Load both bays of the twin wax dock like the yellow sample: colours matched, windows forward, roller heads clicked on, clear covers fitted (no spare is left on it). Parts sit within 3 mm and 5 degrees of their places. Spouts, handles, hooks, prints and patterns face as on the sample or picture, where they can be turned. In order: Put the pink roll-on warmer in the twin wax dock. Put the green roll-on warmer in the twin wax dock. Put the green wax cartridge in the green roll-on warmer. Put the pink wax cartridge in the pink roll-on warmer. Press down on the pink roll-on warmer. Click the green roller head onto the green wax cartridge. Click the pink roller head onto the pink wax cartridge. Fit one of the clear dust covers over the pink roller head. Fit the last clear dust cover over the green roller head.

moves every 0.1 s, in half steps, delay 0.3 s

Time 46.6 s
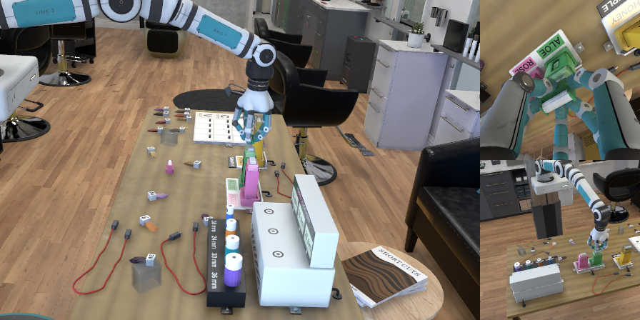C524 R517635592498600500600502505018t500480646i526492645m507513644r493513645l472492645e426540561

R500516500499498504500
R498516500
R498510500i468506480m500477488r499475486
R497510497
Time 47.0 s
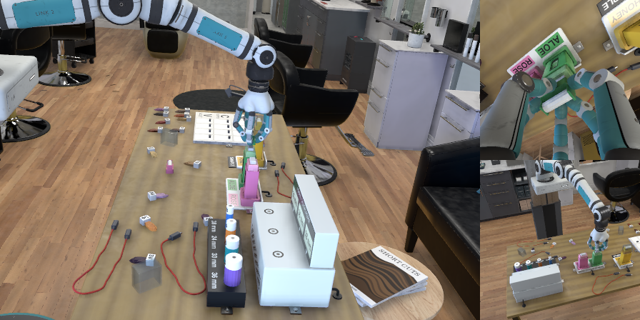C524 R518636592497600500600503506018t500479646i526494645m509513644r493513644l472491645e427544562

R497512497t500526483i468505480m501478488l532509479
R497514497
R496520499i468505480m502478489r499476487
R496524499i467504480l531508480
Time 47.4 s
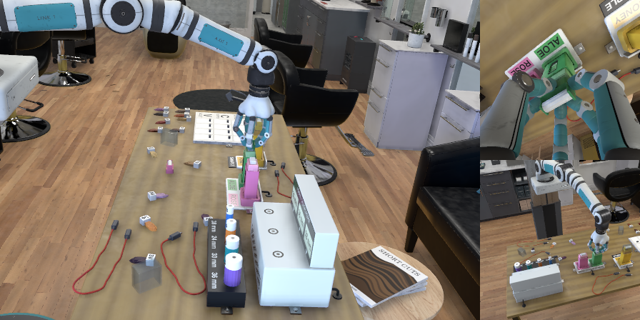C524 R518639592497600499600503506018t500479646i526494645m509512644r492512644l472491645e427546562

R496526499
R494528499t500524486i470508482m485478481r515477480l529509483
hold
hold
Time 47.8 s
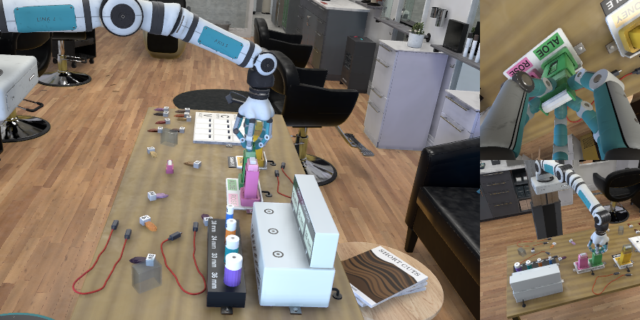C524 R518640592497600500600503506018t500479646i526493645m508512644r493512644l472491645e427548562

R497526497
hold
hold
R494514499
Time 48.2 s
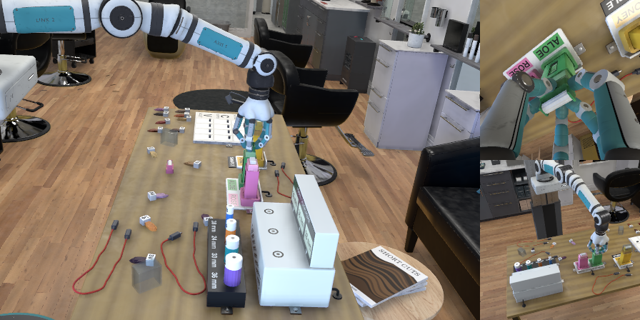C524 R518641592497600500600503506017t500479646i526494645m506513643r494513644l472492645e427549562

R494504499t500518490i477506487m490483487r510482486l523507488
R497502497t500506497i491502497m496494496r504493496l508502497
R497502497t500499500i500499500m500499500r500499500l500500501
R497500497m501500500r499500500l499500500
